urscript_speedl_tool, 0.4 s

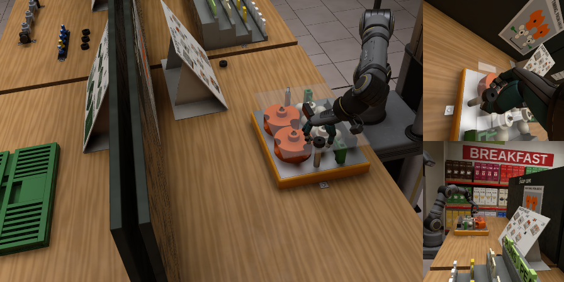R 230 808 863, 1 100 0, -90 1 43, 36, tips 13 16 105, 18 65 106, 3 64 105. Base. Camera 949, -5 67 74, 100 8 0

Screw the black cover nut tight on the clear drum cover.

speedl(in_tool([-0.002, -0.001, 0.002, 0.00, -0.01, -2.00]), a=5)
rq_move(129)
set_thumb([0.000, 0.000, 0.000])
set_index([0.000, 0.000, 0.000])
set_middle([-0.002, -0.004, 0.002])
set_base([0.000, 0.000, 0.000])
